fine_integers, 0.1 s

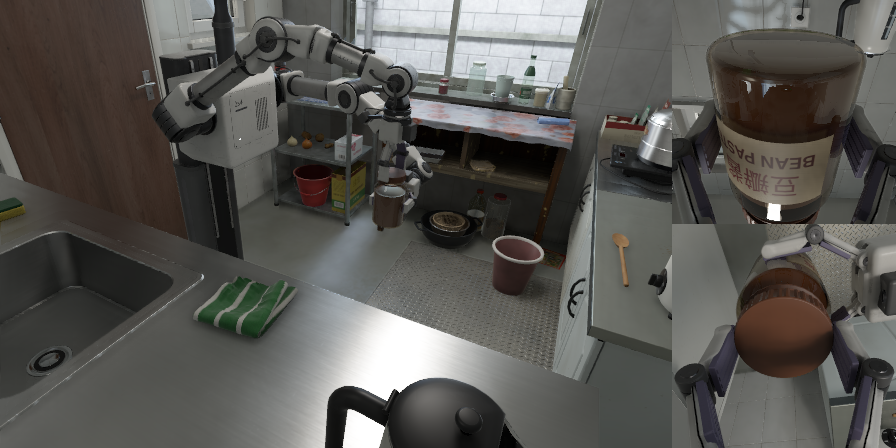R 680 -141 174, 0 -1 -100, 15 99 -1, 68. L 679 -146 89, -1 -100 0, 100 -1 0, 80. Camera 1020 -1051 582, -41 76 -50, 88 48 1
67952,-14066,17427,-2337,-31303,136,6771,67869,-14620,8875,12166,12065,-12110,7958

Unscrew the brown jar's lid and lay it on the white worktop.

67929,-14129,17837,-2011,-31406,104,5808,67841,-14599,8984,12166,12067,-12117,6982
